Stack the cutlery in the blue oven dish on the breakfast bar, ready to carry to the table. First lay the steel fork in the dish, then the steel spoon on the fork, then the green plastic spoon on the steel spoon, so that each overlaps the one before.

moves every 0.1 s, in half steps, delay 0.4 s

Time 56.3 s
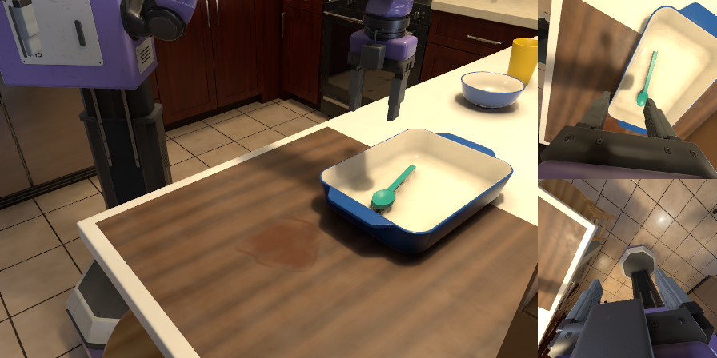C533 R393554430500600500401500511094e322504475 L544580430498600497581500441060e479504478

hold
hold
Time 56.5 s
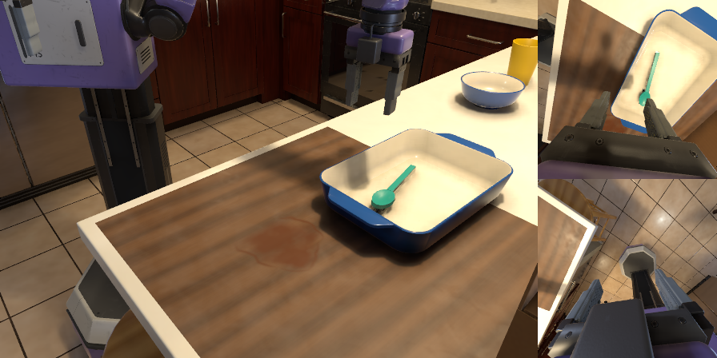C533 R393554430500600500401500511094e322504475 L543580430498600497581500441060e478503478

hold
hold
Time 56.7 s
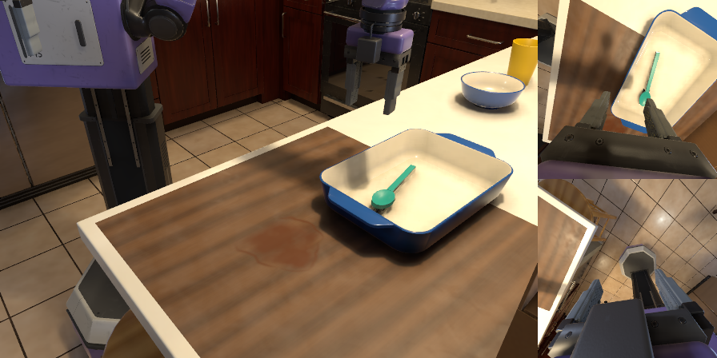C533 R393554430500600500401500511094e322504475 L543580430498600497581500441060e478503478

hold
hold
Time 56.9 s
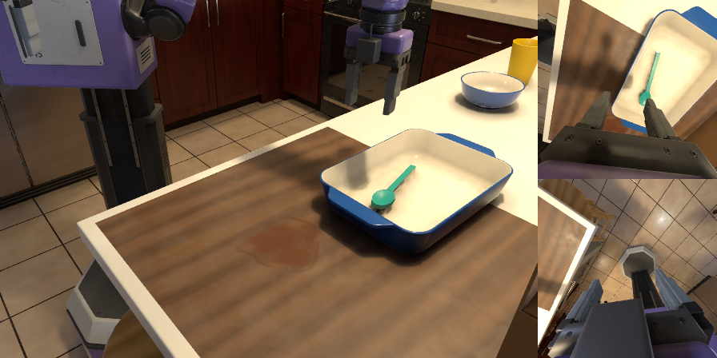C533 R393554430500600500401500511094e322504475 L543580430498600497581500441060e478503478

hold
hold
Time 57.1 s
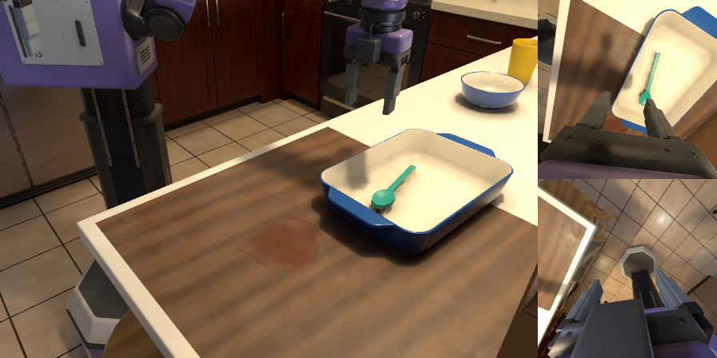C533 R393554430500600500401500511094e322504475 L543580430498600497581500441060e478503478

hold
hold
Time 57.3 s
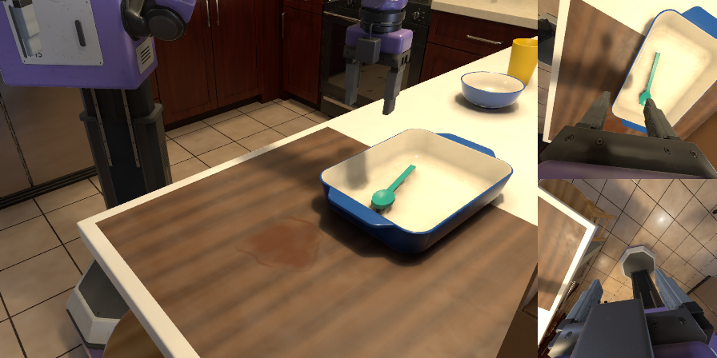C533 R393554430500600500401500511094e322504475 L543580430498600497581500441060e478503478

done
